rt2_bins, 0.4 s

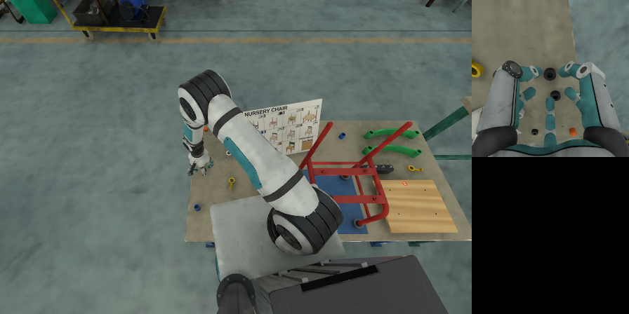R 493 253 59, 0 0 -100, 99 11 0, 56, tips 0 -36 146, 34 -11 147, 21 29 147, -21 29 146, -35 -11 147. Base. Head -12 62. Camera 6 176 1033, 46 -10 -88, -21 -98 0

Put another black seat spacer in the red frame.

0 127 128 125 128 128 128 166 128 129 128 128 128 128 127 127 128 128 128 128 130 128 128 128 128 128 128 128
